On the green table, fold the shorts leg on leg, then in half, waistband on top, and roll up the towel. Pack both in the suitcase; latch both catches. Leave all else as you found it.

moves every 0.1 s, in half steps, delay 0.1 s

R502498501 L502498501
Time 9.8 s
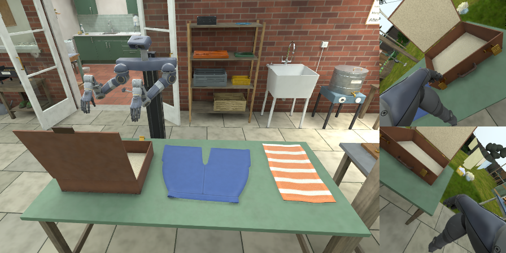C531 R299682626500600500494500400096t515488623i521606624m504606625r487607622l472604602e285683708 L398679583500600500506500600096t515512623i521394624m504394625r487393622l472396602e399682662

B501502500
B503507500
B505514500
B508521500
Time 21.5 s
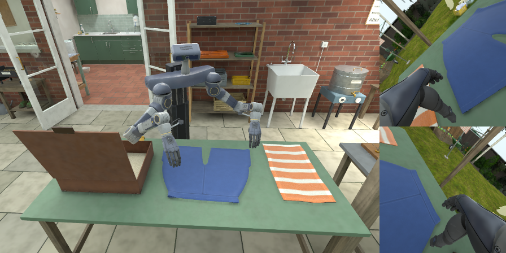C531 R478688472500600501544501410086t515497625i521597626m504599625r488599622l472599605e406680525 L601708538500600500519500598091t515506624i521400625m504399625r488399622l472400604e601691632

R586520474498508500500t500508501i500497501m500497500r500496500l500497502 L498512500t500501500i500502500m500503500r500502500l500499500
R588522473500508500500t500498499i500498500m500497500l500499500 L498512500t500499501i500501500m500501500r500502500l500502502
R590522473500508500500t500503500m500498500r500497500l500497502 L498512500500502500500t500491502i500504501m500504500r500503500l500503502
R592522470498508499500t500512500i500494500m500496500 L498512500t500499499i500501499m500502500
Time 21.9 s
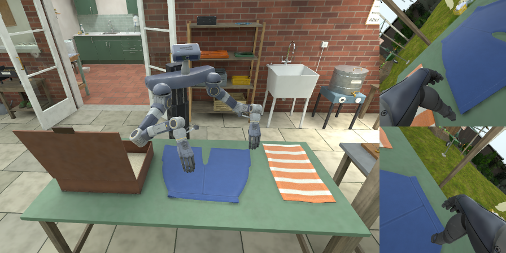C531 R497693465500600501538501408078t515502625i521594626m504596625r488595622l472596606e419678513 L601711538500600500519500598087t515504625i521403626m504401625r488401622l472400605e600692632

R590524471498508499500t500501499i500498499m500495500r500497500l500497502e572488467 L496514501i500502499m500503500r500503500l500502501
R586526474498508500500t500499500i500500499m500499500e573484471 L496514501t500504498
R584524474498506500500t500505499i500496500m500496500r500496500l501497501e575488476 L496514501t500497500i500502500m500504500r500502500l500501500
R580524473500506498500t500500499i500499500m500499500e574490483 L496514501t500488501i500506501m500505500
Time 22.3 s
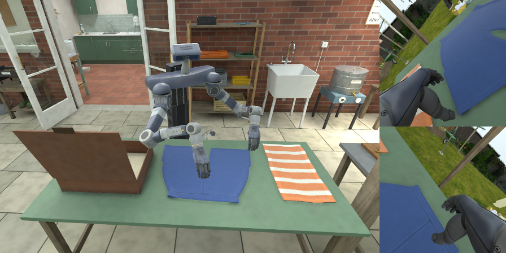C531 R518699459499600500533500405072t515505625i521592625m504592625r488592622l472592608e436675505 L601715537500600500520500598082t515502624i521405625m504405625r488404621l472404606e598693633

R576526474500508498500t500507500i500495501m500497500r500496500l500498501e573490487 L498514499t500497500i500503500m500501500r500502500l500501501
R569524478498508499500t500497500i500498500m500497500r500498500e568490492 L496514499t500495500i500504500m500501500
R563524479498506499500t500505500m500499500r500497500l499498500e563490496 L496512501t500504499i500498500r500503500l500499500
R553524481t500510499i500496500m500498500 L498512500i500499500
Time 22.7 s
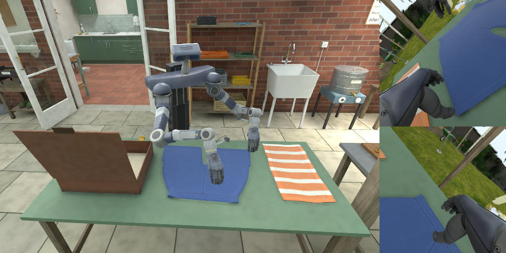C531 R535705453500600500527500404064t515509625i521587626m504589625r488588622l472589609e452673502 L600718537500600500520500598072t515495625i521410625m504407625r488406621l472406607e597695633

R546524485500504500500t500499500i500501500r500497500l500498500 L498512499t500502500i500499500r500503500l500502501
R536522487t500503500i500497500m500496500 L496512499t500495500i500504500m500501500
R528522489500504498500t500494500i500499500m500496500 L496512501500502500500t500498500i500502500m500503500r500502500l500501501
R522524491 L496510501t500495500i500502500m500502500
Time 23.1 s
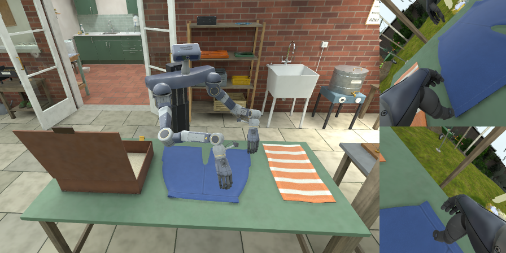C531 R545710449499600500525501403058t515513625i521585626m504587625r488585622l472587609e464671502 L600721537500600500520500598071t515495625i521410626m504408625r488409621l472408608e596696633

R521528493498502500500t500496500 L496510501t500499500i500501500m500503500r500502500l500502501
R521530493498502500500 L496510501t500496500i500502500m500501500
R519532492 L498508500t500499500m500503500r500503500l500502501
R517530492500502498500 L498506499t500496500m500501500
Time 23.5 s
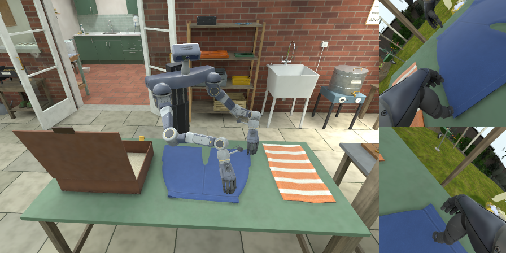C531 R550717447499600500523500403060t515510624i521584626m504584625r488585622l472587609e470672504 L599724537500600500520500598066t515492625i521412626m504411625r488411621l472409609e594698633

R515528494 L498506499t499500500i500502500m500503500r500503500l500502500
R514526497500502500500 L496506501t500496500m500501500
R510522498 Lt500499500i500502500m500503500r500502500l500502500
R506514499 L498500500t500496500m500501500
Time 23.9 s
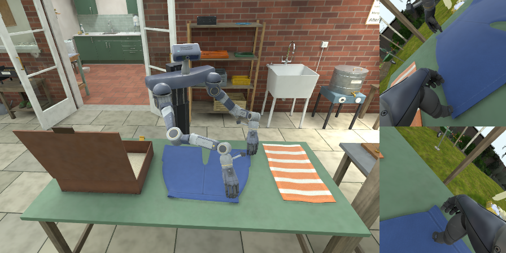C531 R554724446499600500522500402060t515509624i521584626m504584625r488585622l472587609e476673506 L599725536500600500520500598061t515490625i521414626m504413625r488414621l472412609e594698633

R502510500 L498500500t500501500i500501500m500502500
hold
R498500500
hold
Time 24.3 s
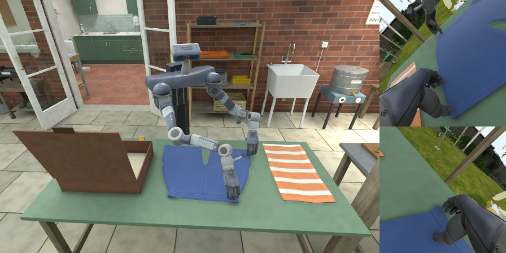C531 R555726445499600500522500402060t515509624i521584626m504584625r488585622l472587609e478673507 L599726536500600500520500598060t515490625i521415626m504415625r488415621l472413609e594698633

hold
hold
hold
R497498503
R495496503
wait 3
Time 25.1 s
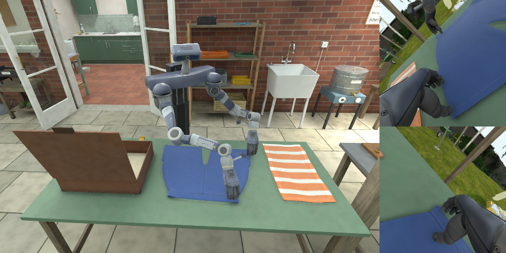C531 R554725445500600500522500402060t515509624i521584626m504584625r488585622l472587609e477673506 L599726536500600500520500598060t515490625i521415626m504415625r488415621l472413609e594698633

R499506502 L498504500
R499510502 L498510500
R499512502 L498512500
R498512500 L496512501
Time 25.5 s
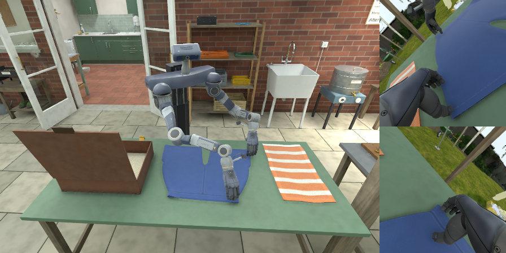C531 R554727445499600500522500402060t515509624i521584626m504584625r488585622l472587609e477673507 L599727536500600500520500598060t515490625i521415626m504415625r488415621l472413609e593699633

R498512500 L496512501
R498510500 L498512500
R496512501 L499510502
R496510501 L499510502
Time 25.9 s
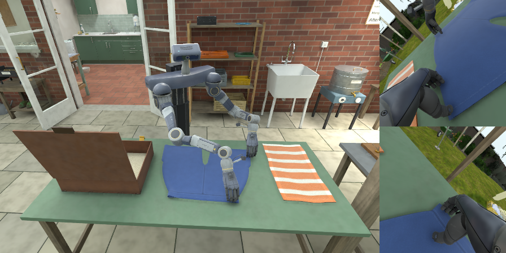C531 R555730445499600500522500402060t515509624i521584626m504584625r488585622l472587609e478674507 L599730536500600500520500598060t515490625i521415626m504415625r488415621l472413609e592700633

R499506502 L498506500
hold
hold
hold
R498502500 L498502500
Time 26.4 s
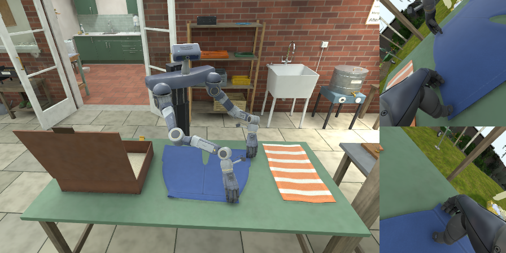C531 R554731445500600500522500402060t515509624i521584626m504584625r488585622l472587609e478675508 L599731536500600500520500598060t515490625i521415626m504415625r488415621l472413609e591701633

R498506500i500500499 L498506500
R497506503
hold
Ri501500500
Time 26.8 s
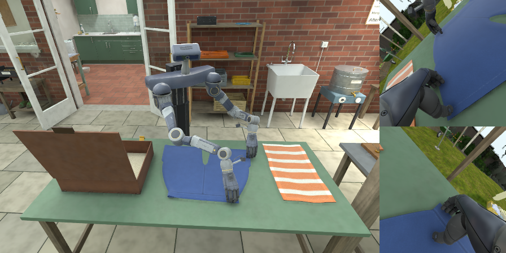C531 R554732445500600500522500402060t515509625i521584625m504584625r488585622l472587609e478675508 L599732536500600500520500598060t515491624i521416625m504416625r488415621l472413609e591701633

hold
Ri500499501r500497500l500497500 Lt500498500i500503500m500503500r500503500l500503500
Rt500507499i500495500m500498500r500494500l500494500 Lt501492500i500504500m500502500r500506500l500506500
Rt501514499i500492500m500496500 L499504502t501483498i500508499m500504499
Rt501520497i500489499m500494499r500496500l500497500 Lt501477497i500512499m500506499r499504500l500504500
Rt501514499i500490500m500494500r500496500l500496500 Lt501484497m500506499r499504500l500504500
Rt500507499r500495500l500495500 Lt500493499m500505500r500505500l500505500
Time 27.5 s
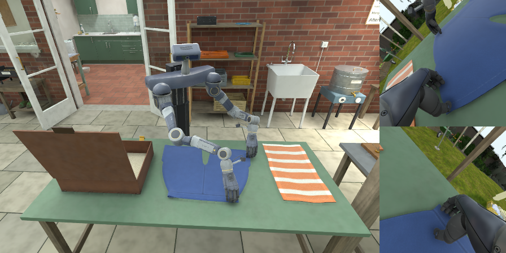C531 R554732445500600499522500402044t516521624i521579625m504581625r488579622l472581609e478675508 L599732536500600500520500598042t515477623i521420625m504419624r488421621l472419609e591701633

Rt499498501i500498500r500497500l500498500 Lt500503501i500503500m500502501r500503500l500502500
Rt499491501i500502500m500501500r500502500l500502500 Lt499511502i500499500m500499501r500499500l500498500
Rt499488501i500505500m500503500r500505500l500505500 Lt499515502i500497501m500497501r500496500l500495500
Rt499488501m500503501 Lt499514501i500497500r500496500
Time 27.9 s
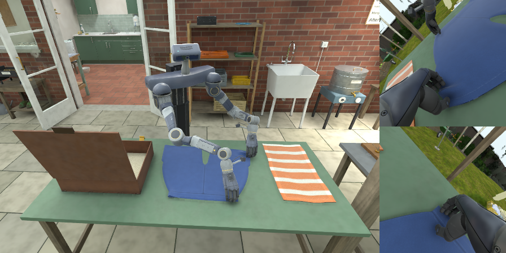C531 R554732445500600499522499402036t516525623i521574625m504577625r488576622l472578609e478675508 L599732536500600500520501598034t516473623i521424625m504423625r487424622l472422609e590701634

Rt500490501i500505501 Lt500511501i500497501m499497501
Rt500493501i500504501m500502501 Lt500508500i500497500
Ri500504501
Rt500499500i500501500m500501500r500497500l500497500 Lt501500500i500499500m500499500r500504500l500504500
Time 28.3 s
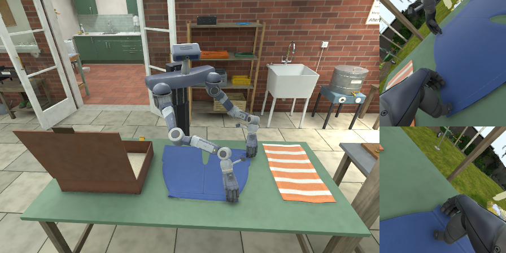C531 R554732445500600500522500402050t515513624i521578626m504579625r488580622l472582609e478675508 L599732536500600500520500598051t515487624i521421625m504421625r487420621l472418609e590701634

Rt500508499i500496499m500499500r500493500l500494500 Lt501490500i500504500m500502500r500506500l500507500
Rt501517498i500492499m500496500 Lt501481498i500508499m500504499r500506500
Rt502524496i500488498m500494499 Lt502474496i500512499m500506499
Rt502525494i500487498m500493499r500497500l500497500 Lt502476495i500514498m500508499r500503500l500502500
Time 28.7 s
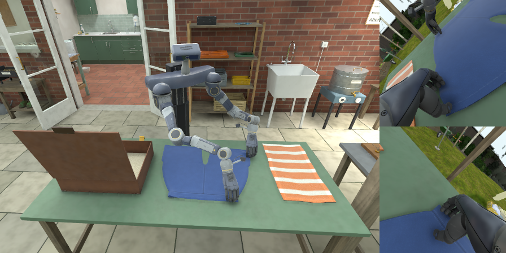C531 R554732445500600500522500402044t515518624i521576625m504578625r488574622l472577609e478675508 L599732536500600500520500598044t515481624i521423625m504422625r487426622l472424609e590701634

Rt501516496i500489498m500493499r500495500l500495500 Lt501486497i500512498m500507499r500505500l500504500
R497504503500502500500t500505499i500493499m500495500r500494500l500493500 Lt500497500m500506500r500507500l500506500
Rt499496503i500498501r500494500l500494500 Lt499504502i500504500m500504500r500507500l500507500
Rt499492503m500499501r500495500l500495500 Lt499507503i500501501r500505500l500506500
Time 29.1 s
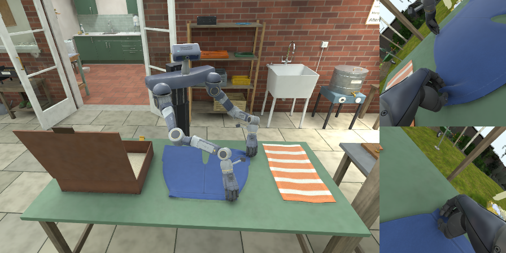C531 R554732445500600499521499402011t517541619i521564623m504569623r488569622l472571609e478675508 L599732536500600500520500598012t517460620i521435624m504431624r487431622l472428609e590701634

Rt499493503i500501501 Lt499507502r500504500
Rt499493502i500502501r500499500l500499500 Lt499506502i500499501m500500501r500501500l500501500
Rt499491502i500503501m500499501r500503500l500502500 Lt499506502i500497501m500498501r500498500l500498500
Rt499491502i500504501 Lt499508502i500498501m500500501r500496500l500497500
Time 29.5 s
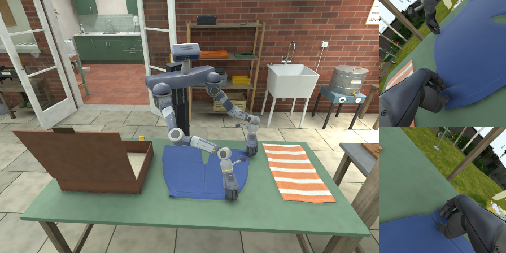C531 R554732445500600499521499402016t516535622i521564624m504567624r488565622l472567609e478675508 L599732536500600500520500598018t516467623i521435625m504433624r487436622l472434609e590701634

Rt499494502i500501501m499498501r499500500l501500500 Lt499503501i500501500m500503500r500499500l501500500
Rt500501500m500501500r500496500l501496500 Lt500496499m500502500r500503500l500503500
Rt501510498i500495499m500499500r500495500 Lt501487497i500506499m500503499r500505500l500504500
Rt502518495i500491498m500497499r500496500l500496500 Lt502483495i500508498m500503499
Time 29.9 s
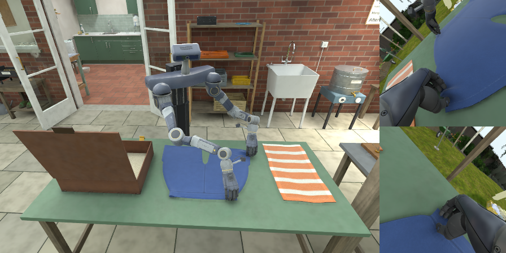C531 R555732445500600499521499402019t515531624i521564625m504565625r487566622l473567609e478675508 L599732536500600500520500598021t515470624i521435625m504434625r487435622l472433609e591701634

Rt502519494i500490497m500495499 Lt502484495i500509498m500504499l500502500
Rt502519492i500490496m500494498r500498500l500498500 Lt502484494i499511497m500505499r500502500l500502500
Rt501515493i500491497m500494498r500497500l500498500 Lt501486494i499512496m500505498l500502500
Rt501515493i499490496m500495498l500498500 L500504502t501485493i499514495m500506498r500502500l500502500
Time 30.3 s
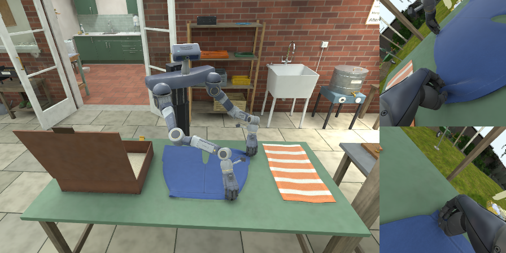C531 R555732445500600499521499402000t517545620i521558623m504562624r487562622l473563609e478675508 L599732536500600500520500598002t517455620i521438624m504437624r487439622l472437609e590701633

Ri499490497m500496499l500498500 L500504502t502484492r500502500l500502500
Rt502511495m500497500r500498500l500498500 Li500515495m500506498
Rt502511495i500488496m500497500r500498500l500498500
Rt502513494m500497500r500497500l500498500 Lt502484492r500501500l501501500
Ri499487495m500496499l500498500 Li499516495r500501500
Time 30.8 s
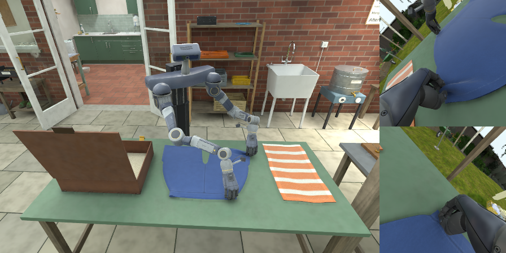C531 R554732445500600499521499402000t516550619i521557624m504557623r487557622l472559609e478675508 L599732536500600500520500598001t517454620i521438625m504439624r487442622l472439609e590701633

Rt502514493r500498500l500498500 Lt501483492m501506498l500501500
Rm500496499r500498500l500498500 Lr500501500l500501500
Ri500486495 Lm501507498r500501500l500501500
Lt502482491i499517494l500501500
Rt502515493m501496499r500499500l500499500 Lr500501500l500501500
R499498502i499486495m501495499r500499500 Lm500507497r500501500l500501500
R499492502l500499500e501490496
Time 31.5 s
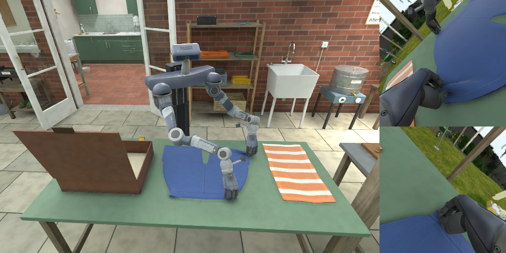C531 R554732445500600499521499402000t516550619i522556624m504556623r487555622l472557609e478675508 L599732536499600500520501598000t517454621i521438625m505439625r487443622l472441609e590701633

R498486500t502516492i498485494m500495498r500498500l500498500
R498482500i498485494m500494497
R498480500t503516492
R498482500r500499500l500499500
